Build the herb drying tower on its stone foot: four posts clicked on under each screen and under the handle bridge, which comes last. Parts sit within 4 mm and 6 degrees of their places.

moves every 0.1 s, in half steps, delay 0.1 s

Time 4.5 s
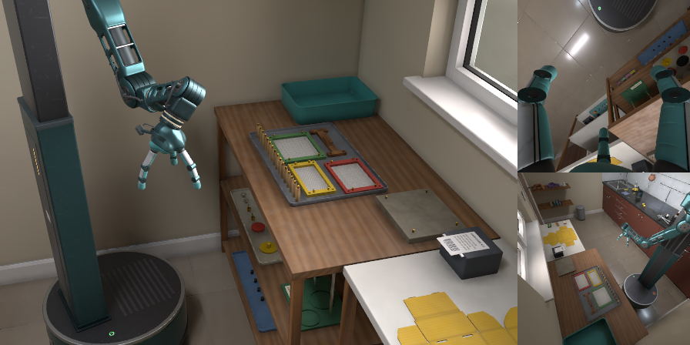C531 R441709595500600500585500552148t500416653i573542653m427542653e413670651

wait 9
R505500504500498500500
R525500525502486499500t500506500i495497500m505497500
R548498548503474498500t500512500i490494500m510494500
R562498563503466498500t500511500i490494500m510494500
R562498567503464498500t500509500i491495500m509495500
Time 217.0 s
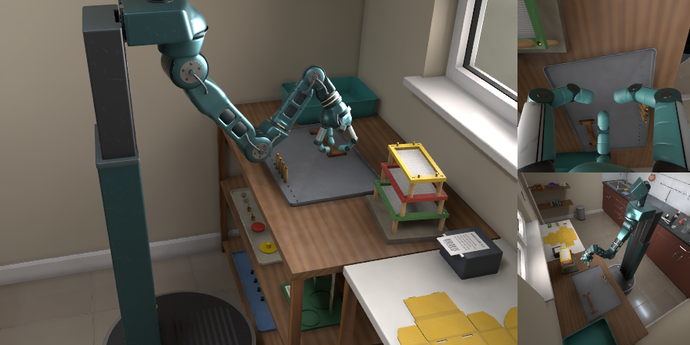C531 R556721655502600502407501537033t500476637i522513637m479512637e497709640

R427536568498472501500
R427536568498474501500
R426536567499476503500
R427536568499476503500
R429538567499478503500
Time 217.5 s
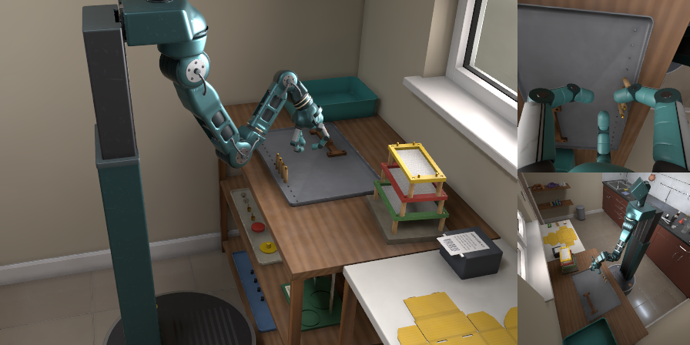C531 R537731673500600500401500514033t500476637i522513637m479512637e482716643

R428538566500480500500
R432538561500484500500
R442536554501488502500
R457534541501492502500
R472532527501494502500
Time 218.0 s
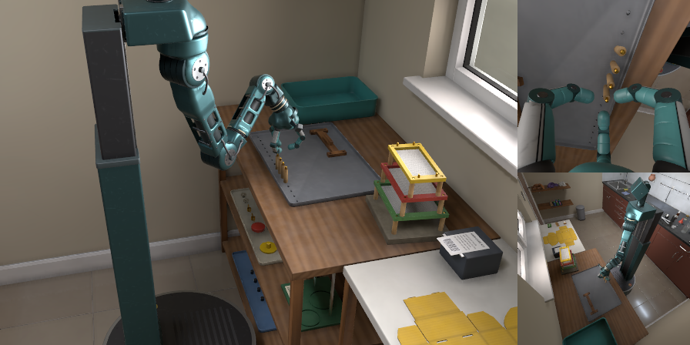C531 R520741689500600499400500499033t500476637i522513637m479512637e470719644

R485526514
hold
hold
R500500500
hold
R499510498t500504500i495497500m505497500
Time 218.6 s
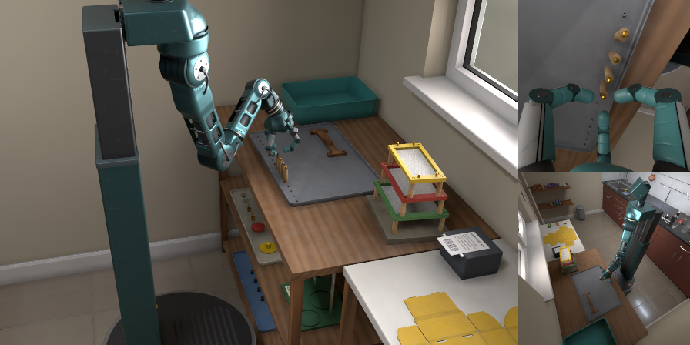C531 R517745692500600500400500497033t500476637i522513637m479512637e468720643

R499530498
R499542498t500504500
R500538500t500504500i495497500m505497500
R500524500i495497500m505497500
R500512500t500504500m505497500
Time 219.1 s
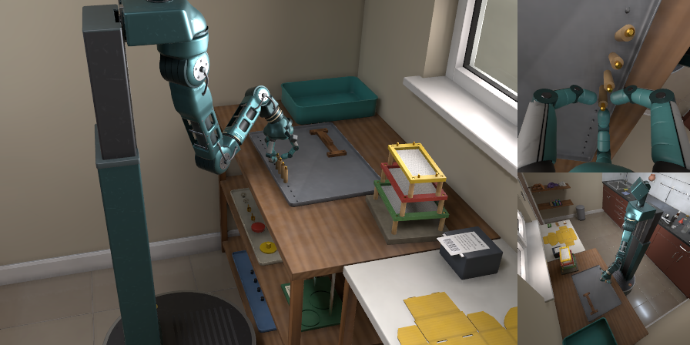C531 R516752692499600500400499497022t500480637i517510637m484509637e466721641

Rt500504500i495497500m505497500
R500500500t500504500i495497500m505497500
Rt500505500i495497500m505497500
Rt500501499i498499498m503499498
R500494500t500503497i495497495m505497495
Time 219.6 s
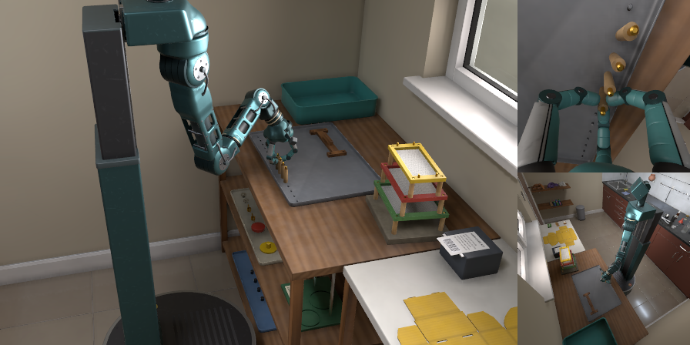C531 R516753692500600500400499497010t500485638i511506638m489506638e466721640

R500482500t500504495i493496493m508496492
R505458497m507496494
R513432490t500504497
R521422480499502498500
R530426472
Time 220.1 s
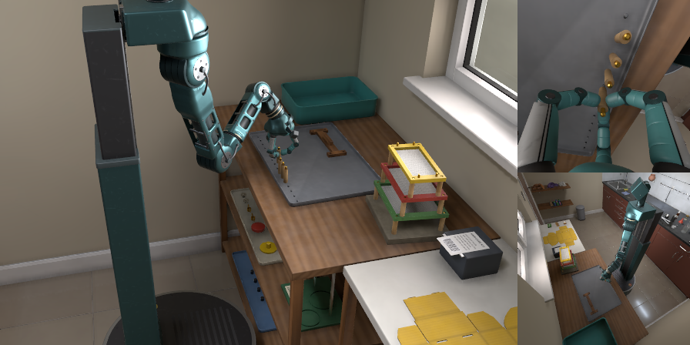C531 R518745691500600500400500497009t500486636i511506636m490506636e468720643

R544438461500504500500
R561448446500506500500
R572456434499506498500
R579460430499506498500
R579460430499508498500
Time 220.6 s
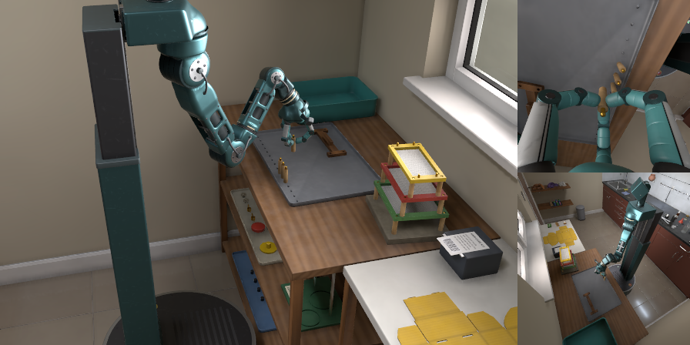C531 R531729679501600500400501501009t500486636i511506636m490506636e478717645

R578460431499510498500
R576460432500510496500
R578460431500510496500
R576460430498512497500
R576460430498512497500
